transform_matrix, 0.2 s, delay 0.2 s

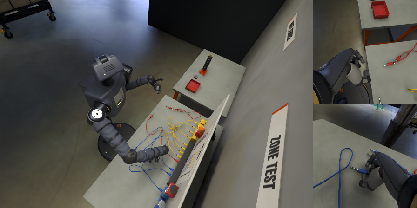R 441 -270 20, -7 -40 -91, -99 16 0, 14, tips 17 26 106, 17 68 108, 6 43 74, -10 40 66, -22 39 59. L 364 374 138, 44 -42 -79, -9 -90 43, 14, tips 17 -27 107, 17 -67 108, 6 -44 74, -10 -40 66, -21 -39 59. Base. Camera 482 -579 1311, -8 57 -82, 95 29 11
right matrix: -0.146 -0.987 -0.069 0.441 -0.901 0.161 -0.402 -0.270 0.408 0.004 -0.913 0.020; gripper: 0.014; thumb: 0.017 0.026 0.106; index: 0.017 0.068 0.108; middle: 0.006 0.043 0.074; ring: -0.010 0.040 0.066; little: -0.022 0.039 0.059
left matrix: 0.892 -0.089 0.443 0.364 0.121 -0.898 -0.423 0.374 0.436 0.431 -0.790 0.138; gripper: 0.014; thumb: 0.017 -0.027 0.107; index: 0.017 -0.067 0.108; middle: 0.006 -0.044 0.074; ring: -0.010 -0.040 0.066; little: -0.021 -0.039 0.059
base: 0.000 0.000 0.000

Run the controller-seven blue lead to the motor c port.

right matrix: -0.122 -0.991 -0.057 0.439 -0.905 0.135 -0.404 -0.272 0.408 0.002 -0.913 -0.002; gripper: 0.015; thumb: 0.017 0.027 0.106; little: -0.021 0.039 0.059
left thumb: 0.017 -0.026 0.106
